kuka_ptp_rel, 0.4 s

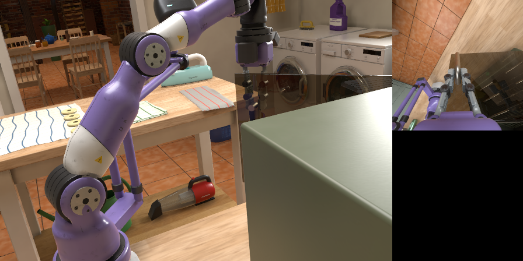R joints -57 34 46 -8 104 164, 208 316 244, -1 -7 -100, 99 -16 0, 13. Camera 367 -392 478, -36 86 -36, 93 34 -11

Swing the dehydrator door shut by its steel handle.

PTP_REL {A1 3.22, A2 -10.54, A3 16.37, A4 -5.00, A5 -4.15, A6 -5.21}
GRIP(0.2)
